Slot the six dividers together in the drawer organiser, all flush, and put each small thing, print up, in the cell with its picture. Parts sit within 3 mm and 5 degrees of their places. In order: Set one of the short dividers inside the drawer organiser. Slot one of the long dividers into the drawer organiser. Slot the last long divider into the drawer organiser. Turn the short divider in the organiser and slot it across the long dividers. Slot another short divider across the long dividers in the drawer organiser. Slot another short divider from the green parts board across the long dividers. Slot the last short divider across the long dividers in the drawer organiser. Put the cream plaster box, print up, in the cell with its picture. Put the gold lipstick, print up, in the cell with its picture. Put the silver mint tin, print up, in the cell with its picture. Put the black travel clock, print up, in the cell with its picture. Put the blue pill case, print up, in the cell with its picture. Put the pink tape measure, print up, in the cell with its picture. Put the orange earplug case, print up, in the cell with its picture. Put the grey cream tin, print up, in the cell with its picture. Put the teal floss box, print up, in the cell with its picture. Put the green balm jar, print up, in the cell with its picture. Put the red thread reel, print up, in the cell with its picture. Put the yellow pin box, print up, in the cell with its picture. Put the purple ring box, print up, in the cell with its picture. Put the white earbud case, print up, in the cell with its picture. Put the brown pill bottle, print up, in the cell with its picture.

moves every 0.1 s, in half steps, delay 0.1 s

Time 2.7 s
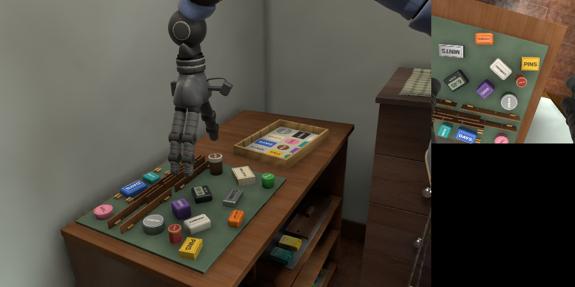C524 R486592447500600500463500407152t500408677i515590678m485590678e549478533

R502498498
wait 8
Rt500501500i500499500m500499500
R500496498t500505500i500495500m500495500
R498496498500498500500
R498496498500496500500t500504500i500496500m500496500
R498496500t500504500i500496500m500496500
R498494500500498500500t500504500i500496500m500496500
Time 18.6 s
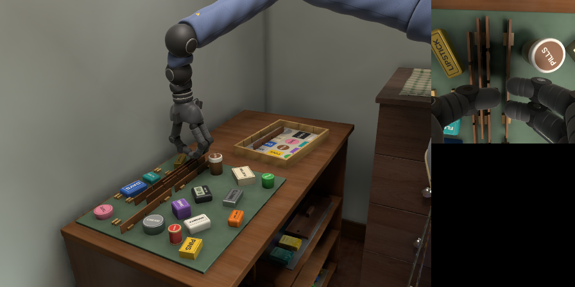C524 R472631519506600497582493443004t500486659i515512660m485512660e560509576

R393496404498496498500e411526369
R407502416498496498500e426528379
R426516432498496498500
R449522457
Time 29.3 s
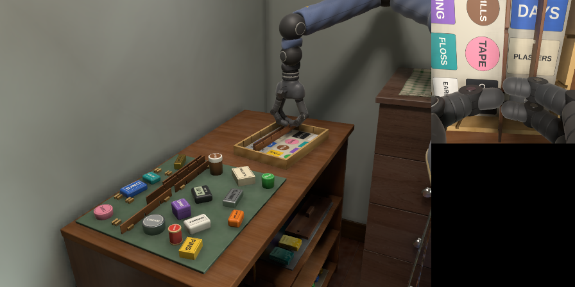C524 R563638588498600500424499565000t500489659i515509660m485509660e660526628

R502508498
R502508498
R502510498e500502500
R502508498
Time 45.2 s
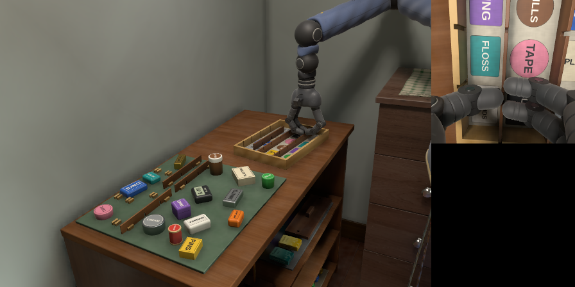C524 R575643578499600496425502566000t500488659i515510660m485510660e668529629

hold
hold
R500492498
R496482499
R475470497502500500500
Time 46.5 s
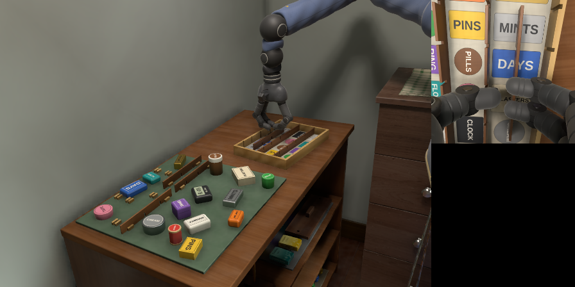C524 R544636578501600500424501565004t500486659i515512660m485512660e635518624

R490498497
hold
hold
R502498498
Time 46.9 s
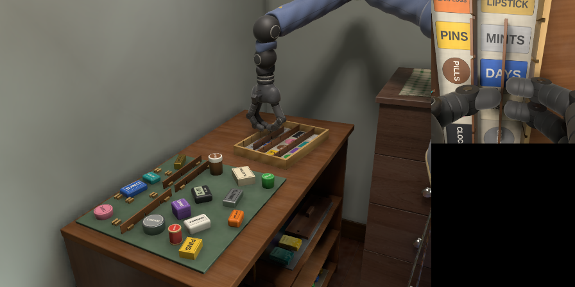C524 R540636578500600500424500565004t500486659i515512660m485512660e632518623

R502506498
R502516498
R504522497
R503524495
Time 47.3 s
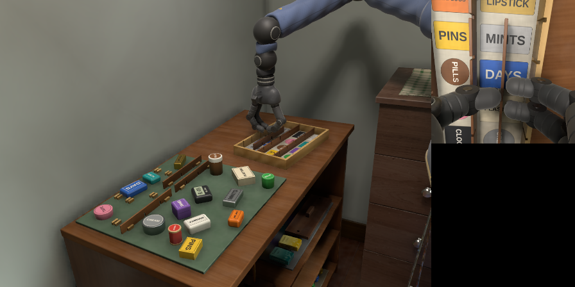C524 R540638578500600500424500565004t500486659i515512660m485512660e631519623

R502518498
R502512498
R502504498
hold
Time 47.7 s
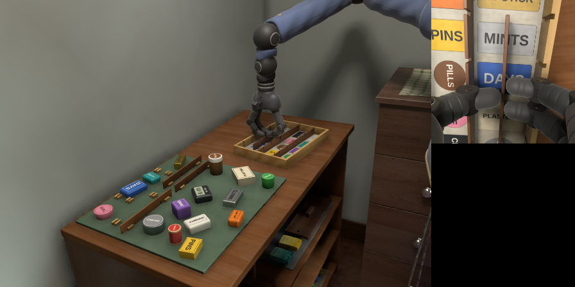C524 R540643577500600500424500565004t500486659i515512660m485512660e631521623

hold
Rt500505500i500495500m500495500
R500498498
Rt500505500i500495500m500495500e500496500
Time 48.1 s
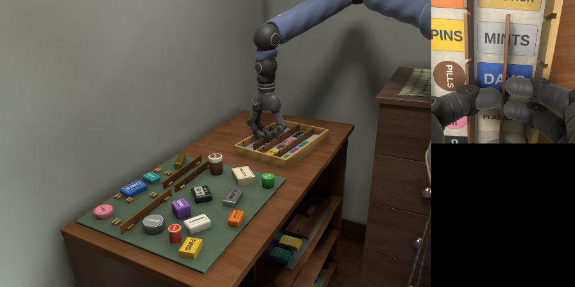C524 R540643577500600500424500565000t500488659i515511660m485511660e631521623

Rt500502499i500499499m500498499
R502492498t500503497i500498498m500497498
R502484498t500505496i500496497m500496497
R502466498500496500500
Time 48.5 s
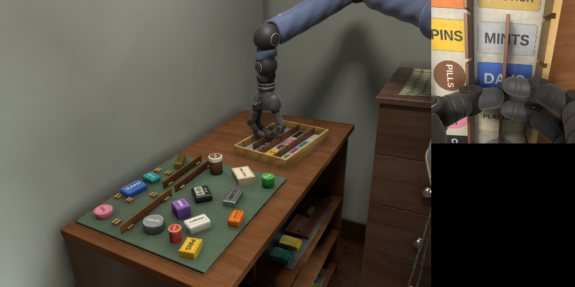C524 R540643578500600500424500565000t500489659i515509660m485509661e630520623

R506446497500490500500t500506497
R518442499500472500500i500495498m500495498
R535460503498444500500t500507496m500495497e546488508
R549480505498422500500e556494510
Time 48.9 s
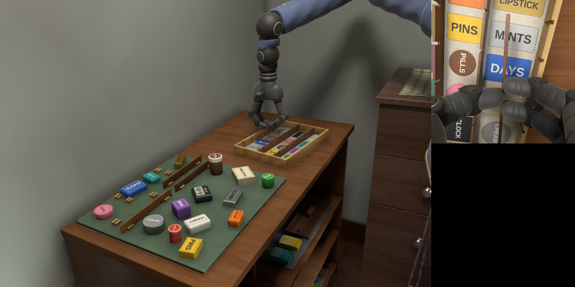C524 R543633578499600500415499553000t500490659i515509660m485509661e634517624

R556492508498412500500t500508495i500494496m500494496e554504509
R557496506498408498500e554510510
R557498506498406498500e556510510
R557498506498406498500t500509494i500493496m500493496
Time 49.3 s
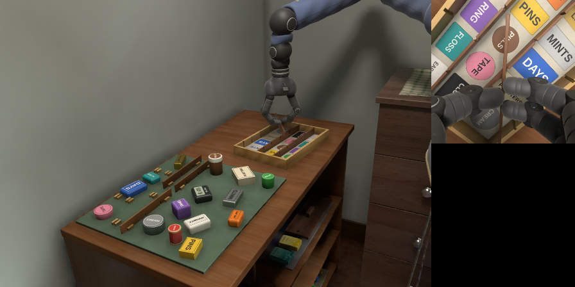C524 R554632579499600498400499491000t500490659i515509660m485509661e646517625

R557496506500406498500
R551500507500416498500
R541504504500434498500e535512505
R527508502500458498500e518506501
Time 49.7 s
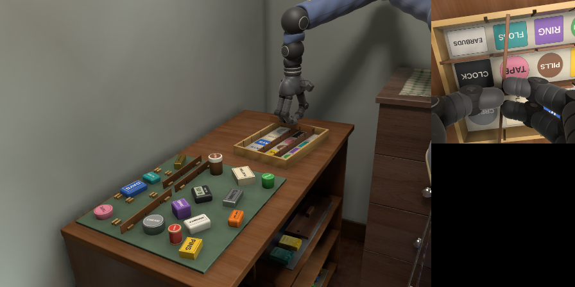C524 R565632581501600498425499433000t500490659i515509660m485509661e658520627

R512506498500480498500
R504504497
hold
hold
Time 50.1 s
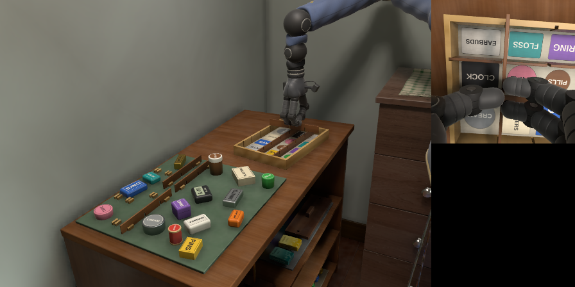C524 R568634582502600498435500424000t500490659i515509660m485509661e660520627

R500496498
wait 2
R500500498500498498500
R500502498499498496500
R500504498499500496500
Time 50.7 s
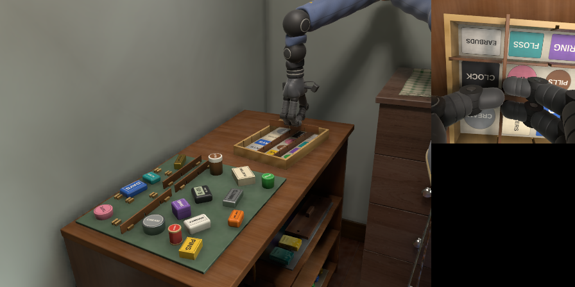C524 R567634582503600498436500423000t500490659i515509660m485509661e659520627

hold
R502500498
R502500498
hold
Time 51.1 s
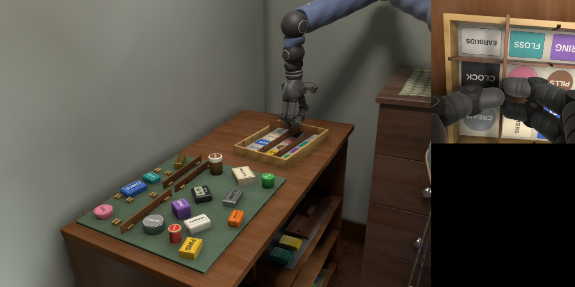C524 R567635582504600497435501424000t500490659i515509660m485509660e657520627

R502498498500502498500
R502498500
R502498500500502500500
R502500498
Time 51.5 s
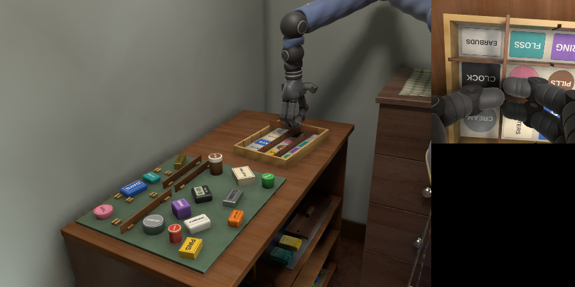C524 R568636582505600497435501424000t500490659i515509660m485509660e657520627

R499500496500498500500
R497500496502498500500
R496500499502500502500
R500500498
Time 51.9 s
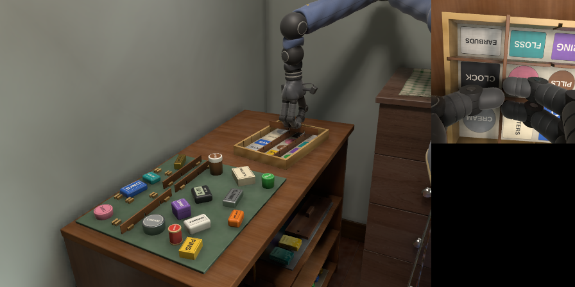C524 R567636582505600498435501424000t500490659i515509660m485509660e656520627

R502500498503500504500
hold
hold
R502496500500498500500
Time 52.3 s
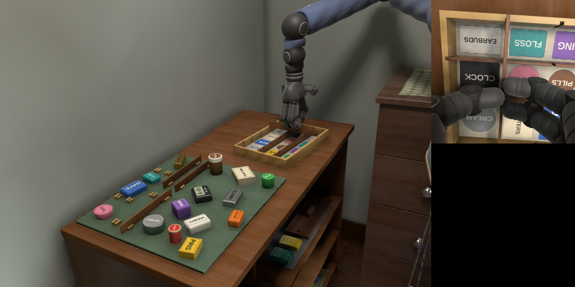C524 R567637582503600499435501424000t500490659i515509660m485509661e657521627

R502498500
hold
R502498498500498502500
R502498498500500502500
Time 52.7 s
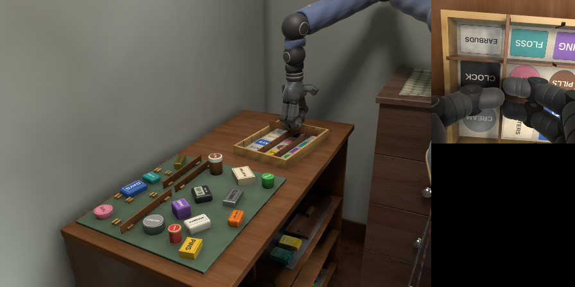C524 R567637582503600499436501423000t500490659i515509660m485509660e657521627

R499498496
R499498496502502500500
R499498496
R501498496
